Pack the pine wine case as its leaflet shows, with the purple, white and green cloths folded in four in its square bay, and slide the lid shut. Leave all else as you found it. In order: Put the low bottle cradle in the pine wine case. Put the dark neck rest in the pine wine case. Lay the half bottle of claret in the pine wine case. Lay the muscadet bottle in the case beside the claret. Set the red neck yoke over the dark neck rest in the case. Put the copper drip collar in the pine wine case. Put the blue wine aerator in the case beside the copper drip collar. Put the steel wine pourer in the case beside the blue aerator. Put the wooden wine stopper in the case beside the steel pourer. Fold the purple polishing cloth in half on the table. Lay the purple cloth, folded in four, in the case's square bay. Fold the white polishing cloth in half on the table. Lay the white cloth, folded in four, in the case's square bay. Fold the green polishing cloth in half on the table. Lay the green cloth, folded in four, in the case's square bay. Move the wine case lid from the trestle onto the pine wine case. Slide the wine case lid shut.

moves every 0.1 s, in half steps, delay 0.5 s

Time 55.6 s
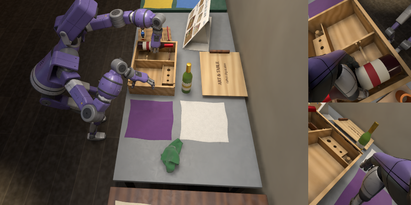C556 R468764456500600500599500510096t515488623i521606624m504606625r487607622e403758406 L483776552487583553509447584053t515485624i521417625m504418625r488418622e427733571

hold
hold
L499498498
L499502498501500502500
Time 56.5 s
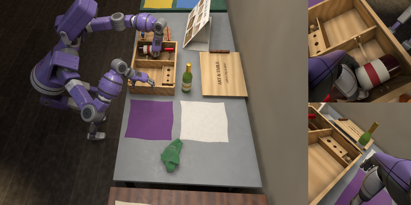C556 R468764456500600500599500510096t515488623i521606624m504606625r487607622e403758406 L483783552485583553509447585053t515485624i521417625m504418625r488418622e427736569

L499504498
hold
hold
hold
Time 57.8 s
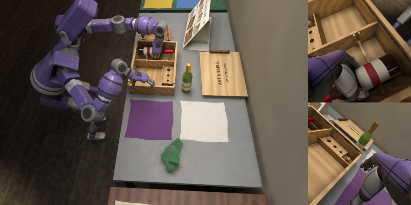C556 R468764456500600500599500510096t515488623i521606624m504606625r487607622e403758406 L483788553482583553510448585056t516487625i521416625m504417625r487418622e428739566

L500500500t500505500i500495500m500494500r500496500
Li500501500m500501500r500501500
Li500503500m500504500r500504500
Lt499502500i500504500m500505500r500504500
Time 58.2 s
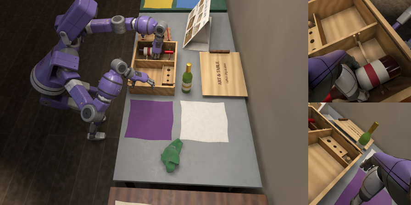C556 R467764456500600500599500510096t515488623i521606624m504606625r487607622e403758406 L483787552482583553510448585063t515490624i521412625m504412626r487413622e428739565

Lt499503500i500504500m500504500
hold
hold
Lt499504500
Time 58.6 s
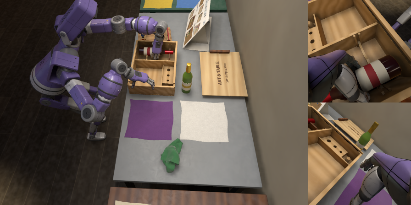C556 R467764456500600500599500510096t515488623i521606624m504606625r487607622e403758406 L483787552482583553510448585070t516493624i521408625m504408626r487409622e428739565

hold
hold
L499490496
L497478488t499505500
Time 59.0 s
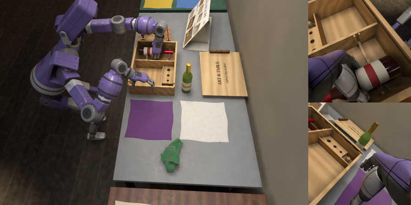C556 R467764456500600500599500510096t515488623i521606624m504606625r487607622e403758406 L483787552482583553510448585065t515492625i521412625m504412626r487412622e428738565

L494464480t499504500
L492452477t500499500
L488434479e497458492
L484420487t501497500
L483416497500496500500
L484422506499492498500i500501500
L489442517498484494500t500496500i500503500m500502500
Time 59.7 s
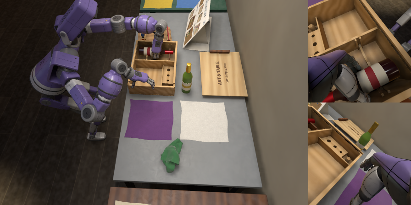C556 R467764456500600500599500510096t515488623i521606624m504606625r487607622e403758406 L482781549482583553510448585070t514497625i521412625m504412626r487412622e427735564

L493468526496478491500t500499500i500501500m500501500
L498486533492474488500
L501496533492472488500
L502500532495472489500
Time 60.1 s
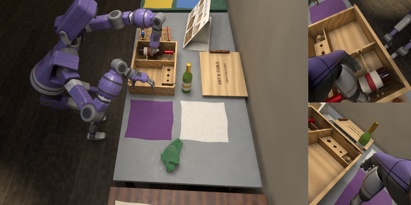C556 R467764456500600500599500510096t515488623i521606624m504606625r487607622e402757406 L478762547481583553507448585067t515494625i521412625m504412626r487412622e426725566

L502500532495472489500
L501500533492472488500
L501500533492472488500r500501500e479502559
L501500531495474489500e478500550
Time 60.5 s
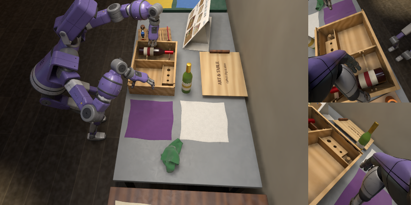C556 R467764456500600500599500510096t515488623i521606624m504606625r487607622e402757406 L477758553479586546490451586064t515493625i521414625m504413626r487412622e424723581

L501500531495474489500e477502549
L502502532495472489500e474504548
L502500532494472487500
L501500533494472487500t500496500i500503500m500502500
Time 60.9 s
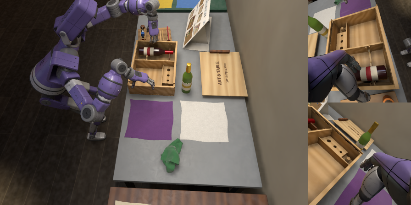C556 R467764456500600500599500510096t515488623i521606624m504606625r487607622e402757406 L478758559478590538467457584065t515493625i521414625m504413626r487412622e420724595

L501496533492474488500t500499500i500501500m500501500
L501500533493474490500t500495500i500503500m500502500
L499500532495474489500t500501500i500499500m500500499r500501500
L499500532495472489500
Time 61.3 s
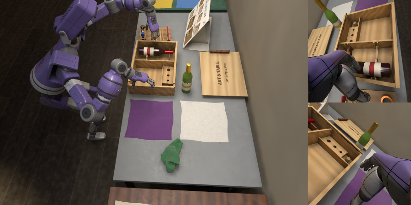C556 R467764456500600500599500510096t515488623i521606624m504606625r487607622e402757406 L478758566479593530447463576065t515493625i521414625m504413626r487413622e414725605

L499500532495472489500m500499500
L501500531495474489500
L501500533494474487500t500499500i500501500
L501500533494472487500t500500499m500501500e468504531
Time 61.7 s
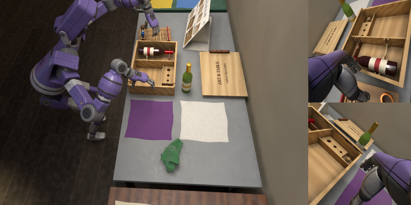C556 R467764456500600500599500510096t515488623i521606624m504606625r487607622e402757406 L478758573482596521430472565060t515490625i521416625m504415626r487413622e409726614

L499500532495472489500t500500499e472502526
L499500532495474489500t500501500e471500524
L499502532495474489500t500500501r500501500
L499500532495472489500
